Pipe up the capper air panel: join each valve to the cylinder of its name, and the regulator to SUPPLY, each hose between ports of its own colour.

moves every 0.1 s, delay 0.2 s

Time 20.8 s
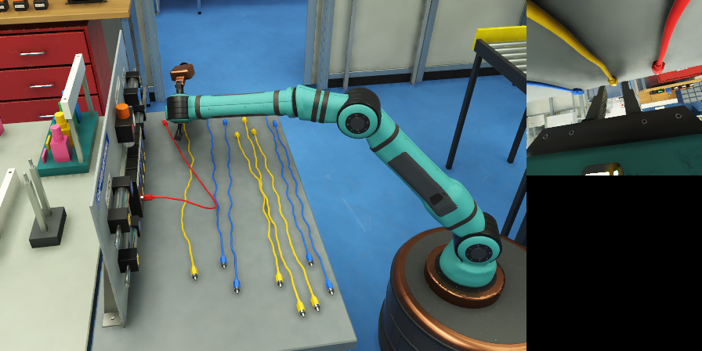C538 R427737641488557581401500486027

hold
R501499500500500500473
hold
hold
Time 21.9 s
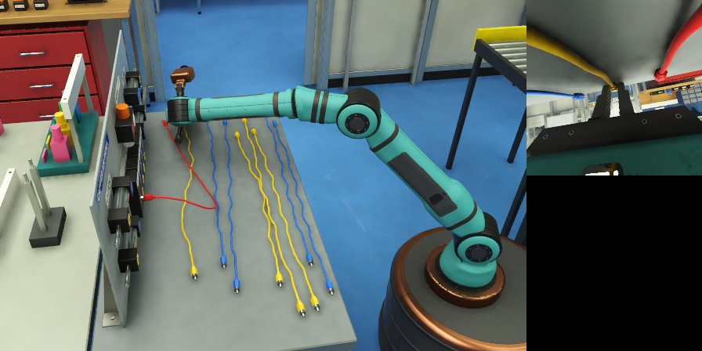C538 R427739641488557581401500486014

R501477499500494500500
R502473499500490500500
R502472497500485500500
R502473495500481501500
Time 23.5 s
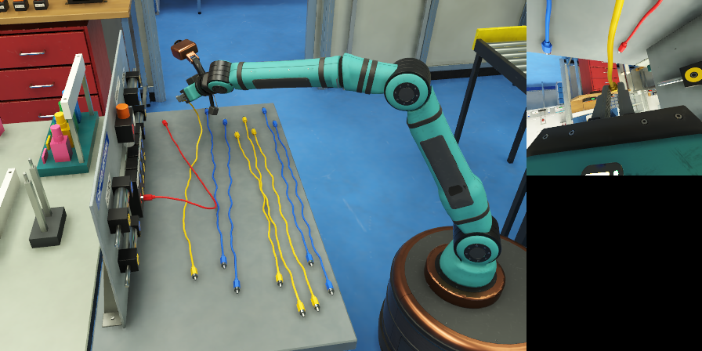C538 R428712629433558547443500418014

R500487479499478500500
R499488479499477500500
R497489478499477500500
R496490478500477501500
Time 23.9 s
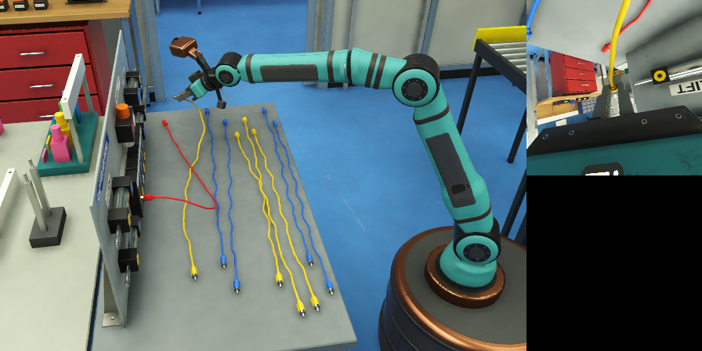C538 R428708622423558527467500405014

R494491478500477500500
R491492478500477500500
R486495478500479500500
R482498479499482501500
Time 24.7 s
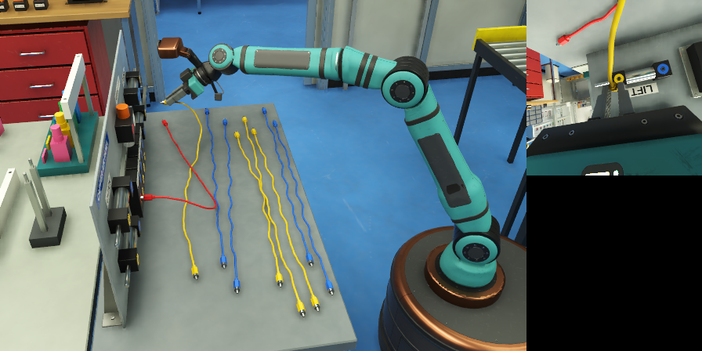C538 R420705608419557488514500401014

hold
hold
R501499499
hold
hold
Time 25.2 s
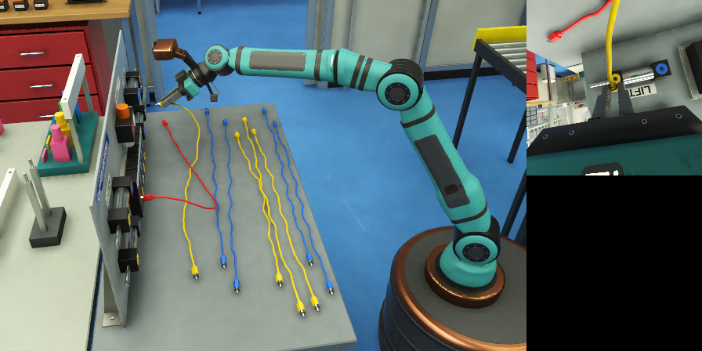C538 R417705606419557487516500401014

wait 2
R499501499
R496504498
R491511497
R486515496
R483515496
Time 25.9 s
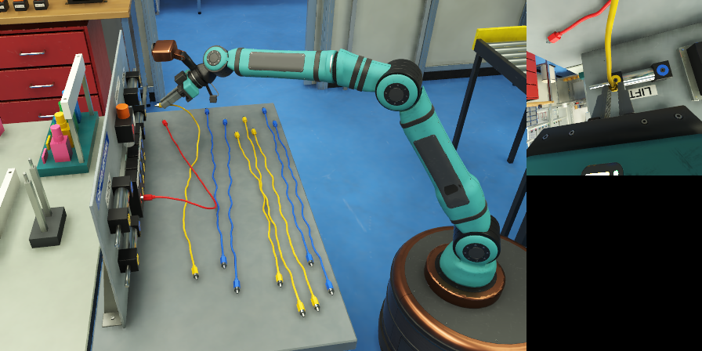C538 R416706606419557487516500401014

R483511496
R486504497
R489500497500500501500
R490499497
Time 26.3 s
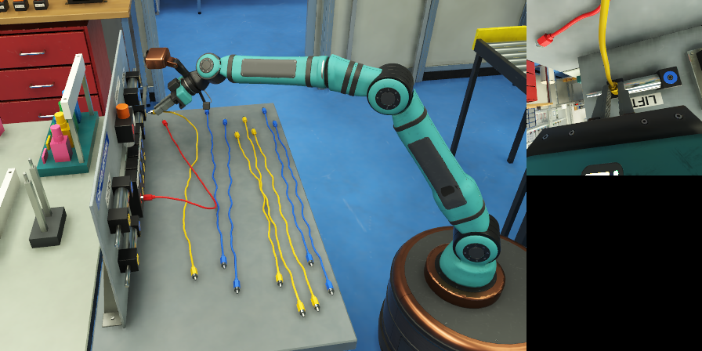C538 R410712605419557487516500401014

R490499497500500501500
R488500497500500502500
R486500497
R486500497
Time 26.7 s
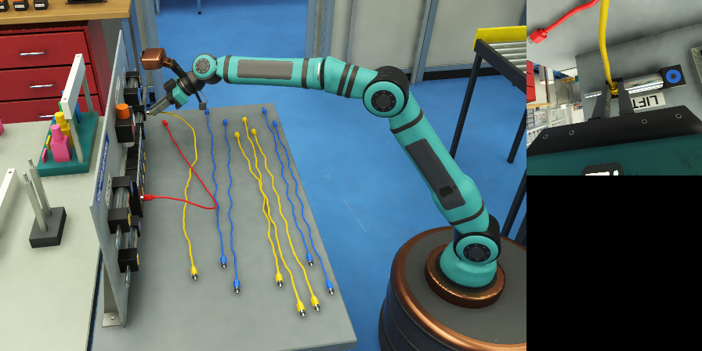C538 R408712605419558486516499401014

R488500497500501503500
hold
hold
hold
R497499499500501502500
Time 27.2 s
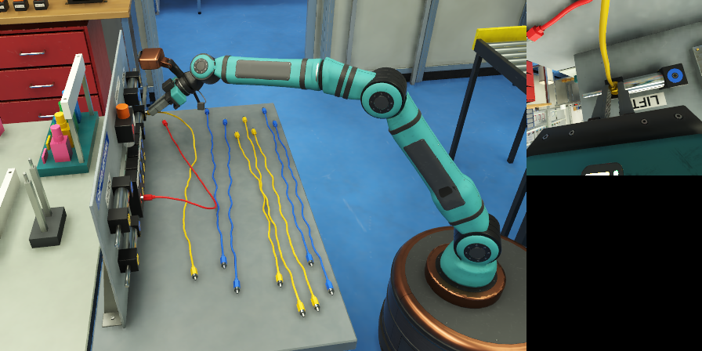C538 R407712604419557486516499401014

R503499500501500501500
R504498500
R503498499500500500500
hold
hold
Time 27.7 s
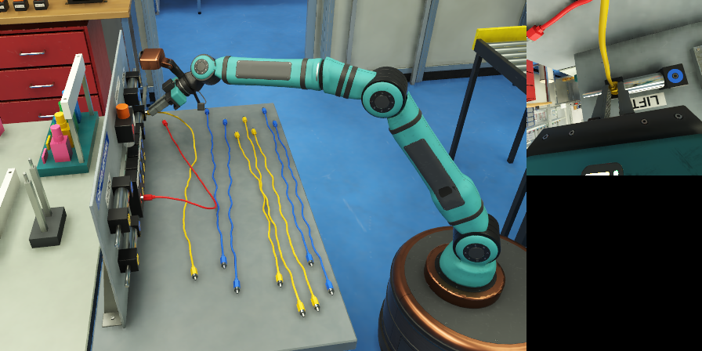C538 R407712604419557487516500401014

hold
R503498499500500500516
hold
hold
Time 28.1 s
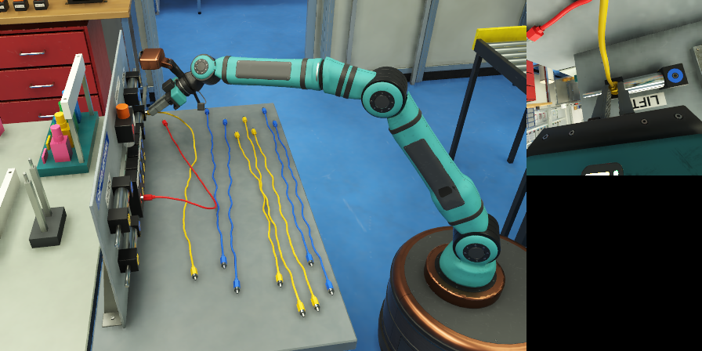C538 R407712604419557487516500401014

hold
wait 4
R503497499
R509494500
R516490500
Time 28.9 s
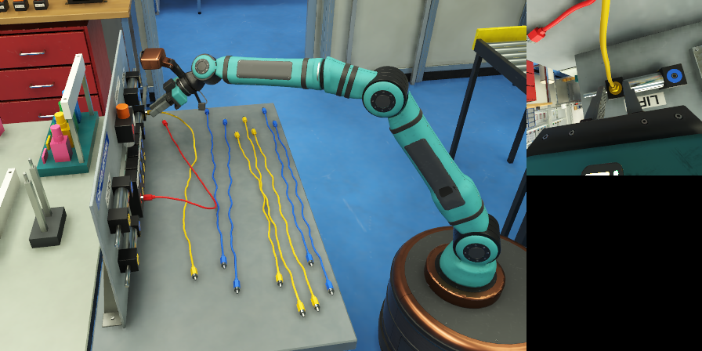C538 R407712605419557487516500401030

R527484497501498500500
R535480491501496500500
R540478478500491500500
R541479464500487500500
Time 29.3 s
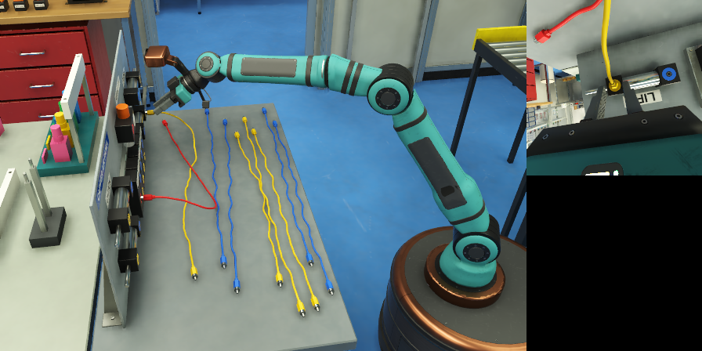C538 R412709605419557487516500401030

R537484449500483499500
R533489439500480499500
R528493433500478500500
R524496430499477500500
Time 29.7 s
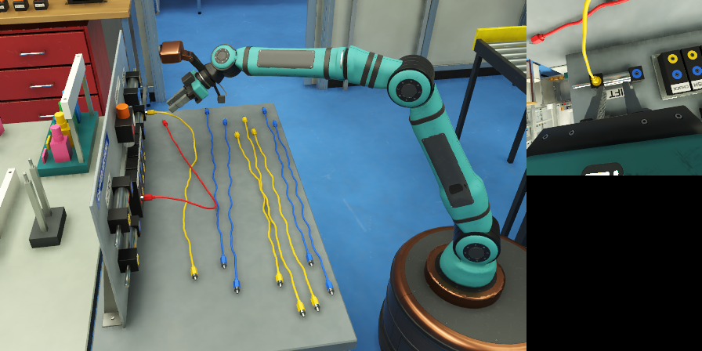C538 R426703594421557476530500404030

R522497428499477500500
R520499428500478499500
R519501427500478499500
R518501428500478500500
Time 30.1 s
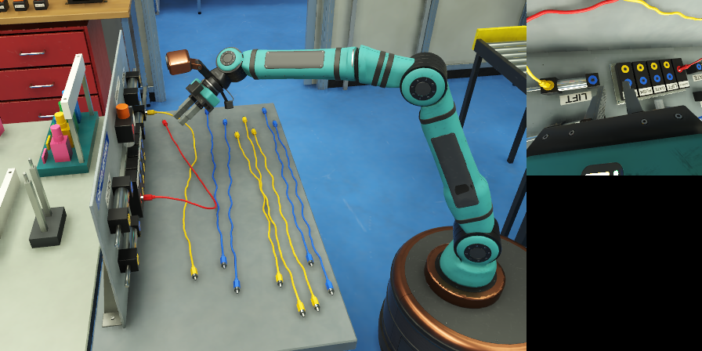C538 R435701570431557456554500416030

R516502428499477500500
R516503428499477500500
R515504428499478499500
R515505429500478499500
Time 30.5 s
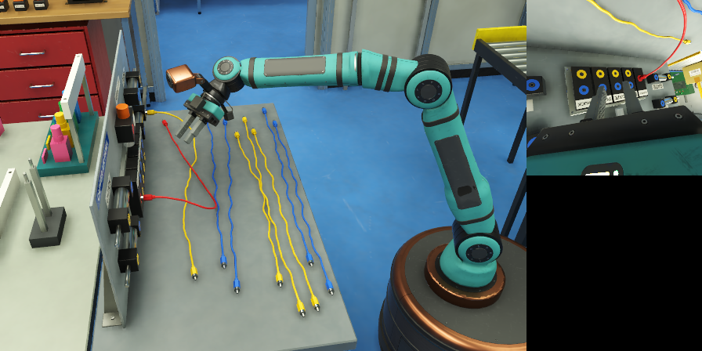C538 R441702545444557440574501433030

R514505429500478500500
R513506429500478500500
R513508430499478500500
R512509430499478499500
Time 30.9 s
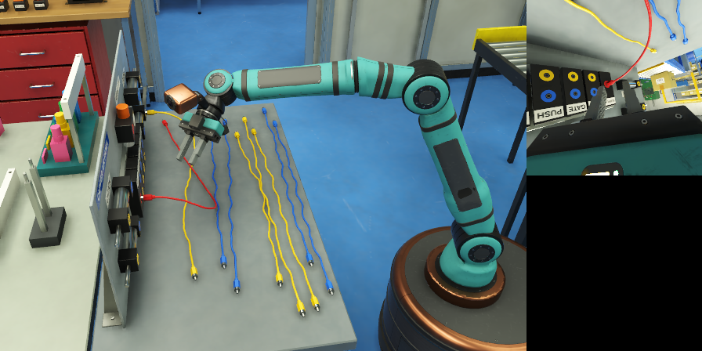C538 R446704520463558427589500455030

R512509431499479499500
R512511431500479500500
R512512432500479500500
R512515433499480500500
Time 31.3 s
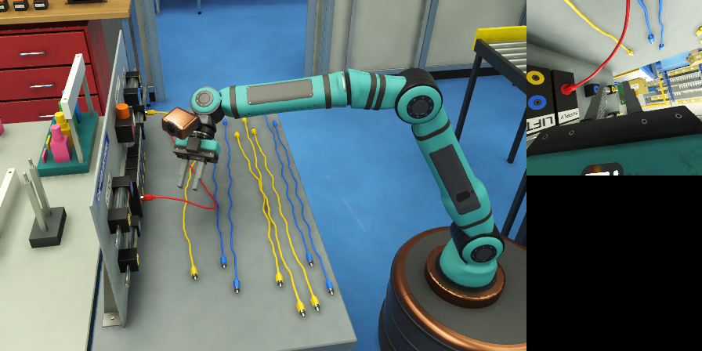C538 R450707495483558420598500479030

R511519437499484499500
R510523442499488500500
R509522454500493500500
R507521468500496500500
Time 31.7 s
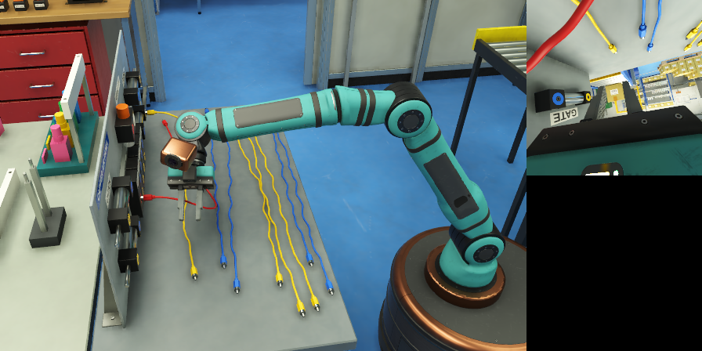C538 R454713472502558418600500503030

R504513483
R503507493
hold
R501499500
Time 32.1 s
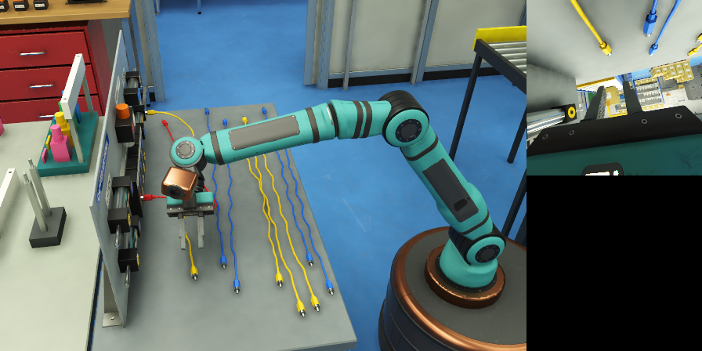C538 R456721458508558419600500510030

hold
hold
hold
hold
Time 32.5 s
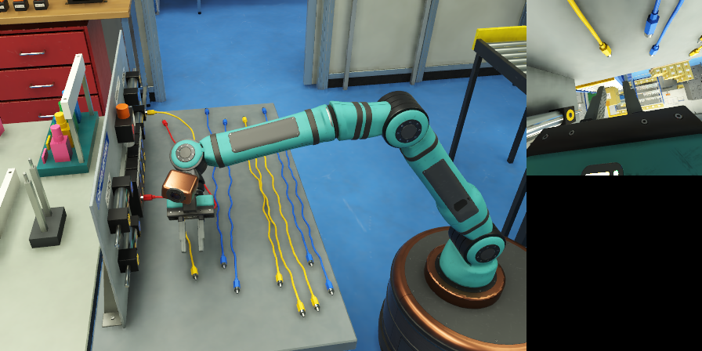C538 R456721457508558419600500510030

hold
R502498502
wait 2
R501498502
hold
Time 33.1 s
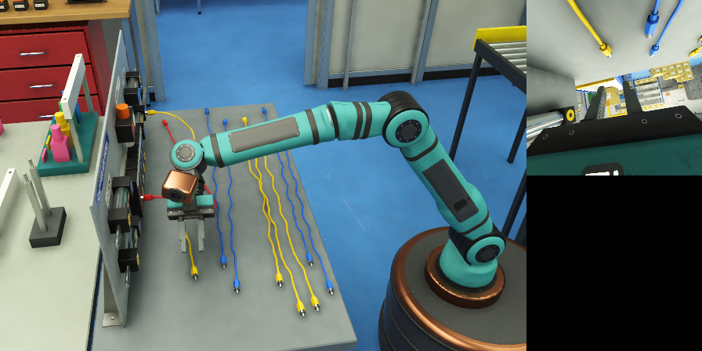C538 R457721458508558419600500510030

hold
hold
R501501500
R501506500
R500517500
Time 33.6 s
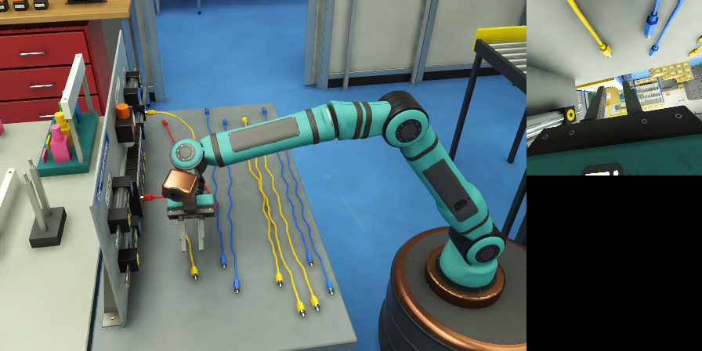C538 R457721458508558419600500510030

R500527500499501500503
R499533500
R500532500
R501526501
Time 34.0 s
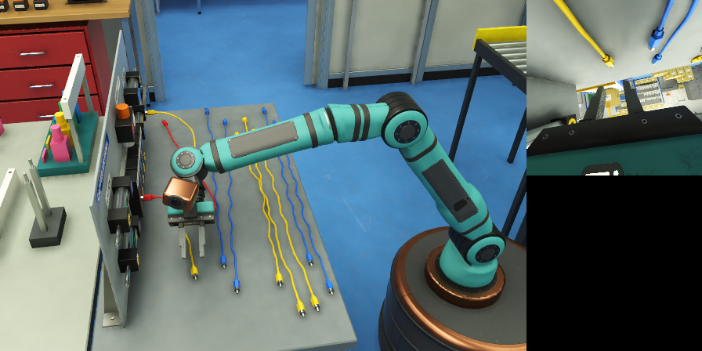C538 R456728458507557418600500509033

R501519501
R501511501
R501505500
R501501500
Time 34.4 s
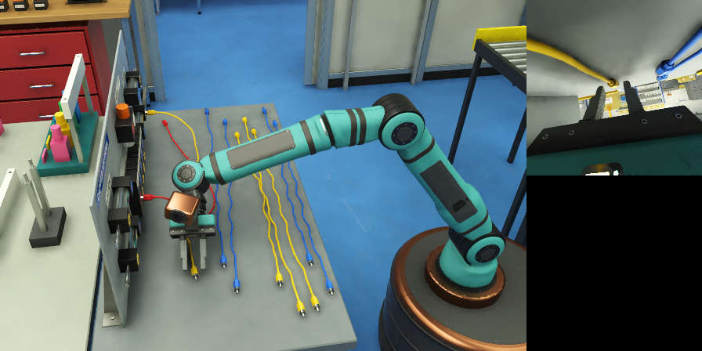C538 R456738458507557418600500509033

hold
R501498501500500500467
hold
hold
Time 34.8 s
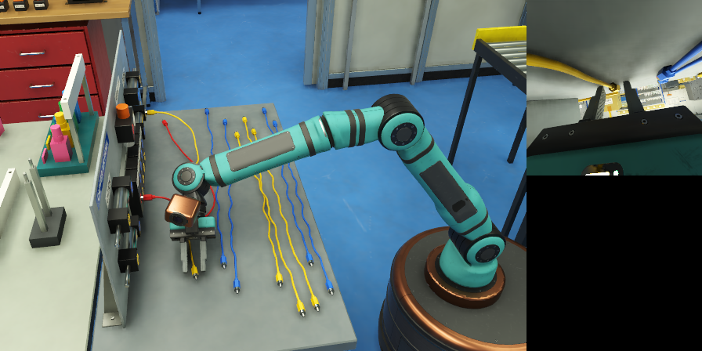C538 R456739457507557418600500509033

hold
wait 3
R501496501
R501490501
R501483501500501500500
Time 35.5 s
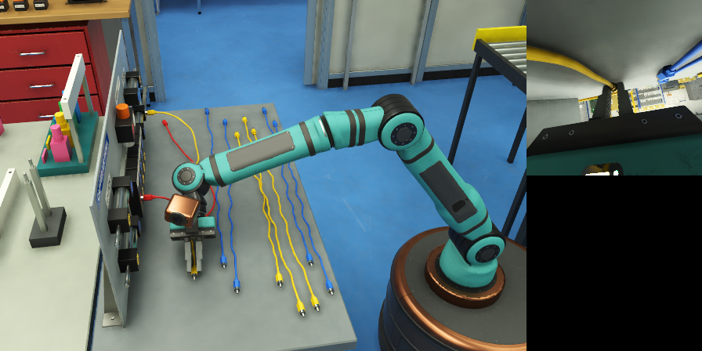C538 R456739457507557418600500509012

R501474502500505500500
R501467503500509500500
R502463507500515501500
R501462510500518501500
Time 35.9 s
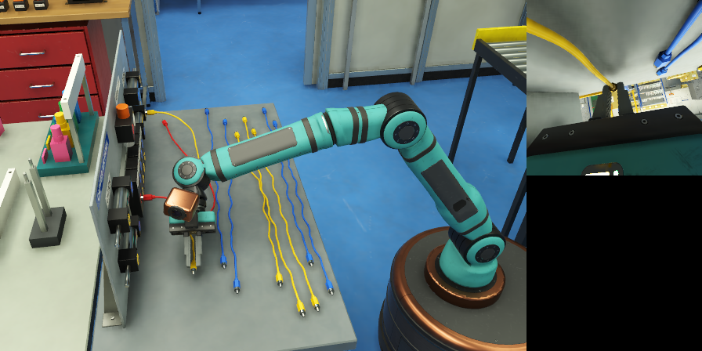C538 R456733458505557418600499505012

R501463514500521501500
R500465517500522500500
R499467521500522500500
R499469524500522501500
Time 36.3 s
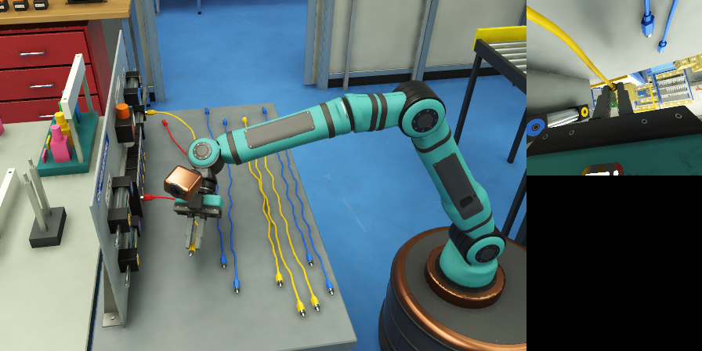C538 R456720461487557419599500483012

R498472527500522501500
R498474529501523501500
R497477532501523500500
R496479533500522500500
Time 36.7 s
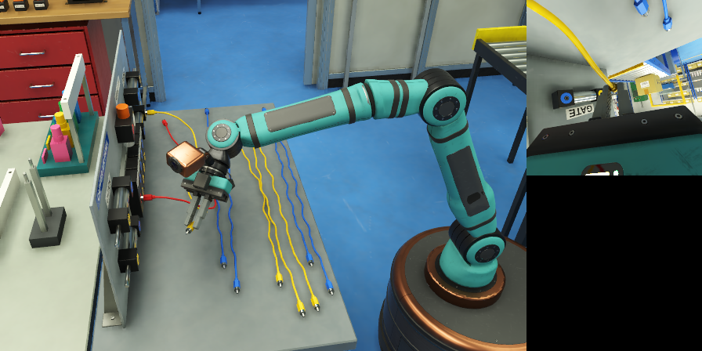C538 R455710469465557425591500458012

R496483534500522500500
R495485535500522501500
R494488535501522501500
R493491536501522501500
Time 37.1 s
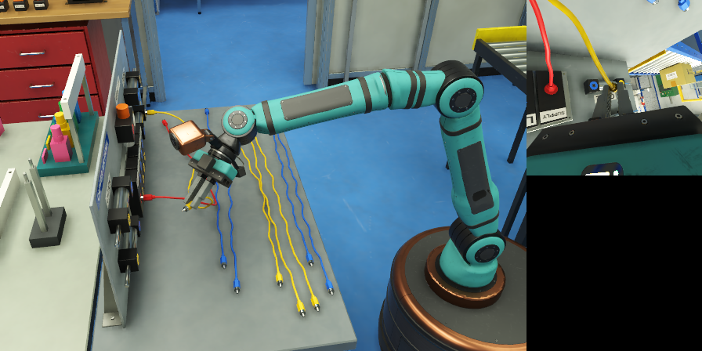C538 R453704481447557438576499435012

R492496536501522500500
R491499536500523500500
R489502535500523500500
R487504534501523500500
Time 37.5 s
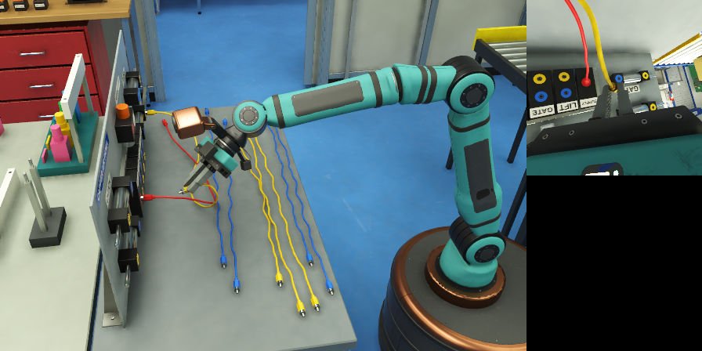C538 R451701493432557454555500417012

R484508532501522500500
R480512530501520500500
R474516526500517501500
R471518521500513500500
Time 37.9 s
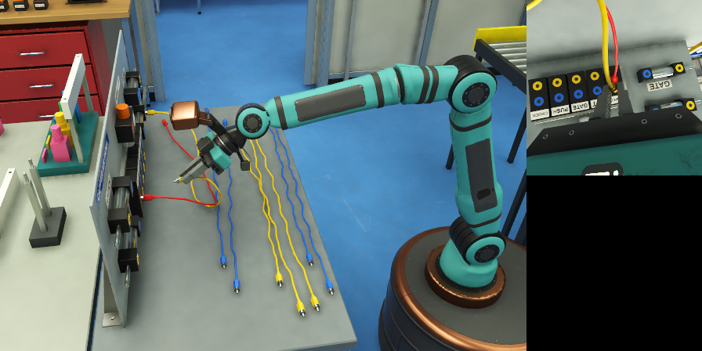C538 R445703505422557475531500405012

R473515515500508500500
R478510509501504500500
R487505505
R494502502
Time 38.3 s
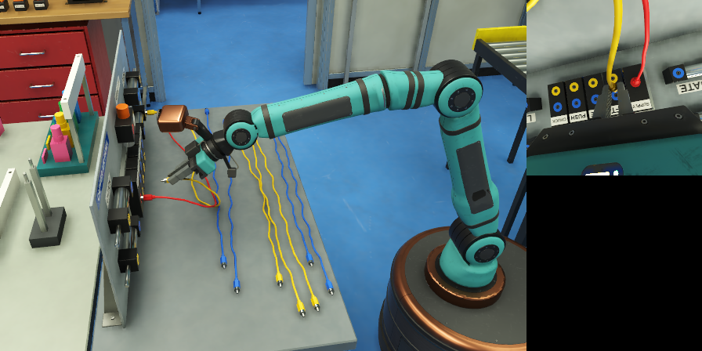C538 R435710512419557486517499401012

hold
hold
hold
hold
hold
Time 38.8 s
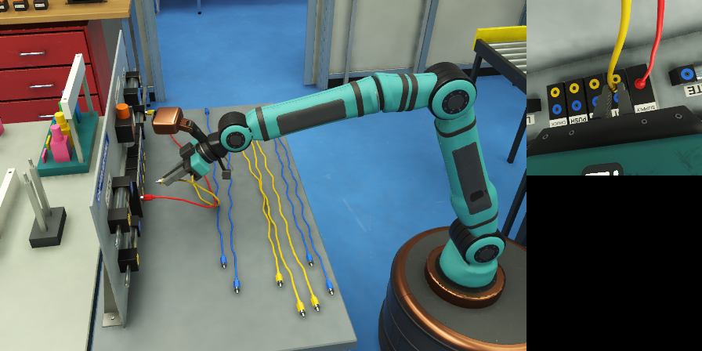C538 R433711513419557487516500401012

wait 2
R499500500
R496503500
R490510499
R485516498
R482516497
R483512497
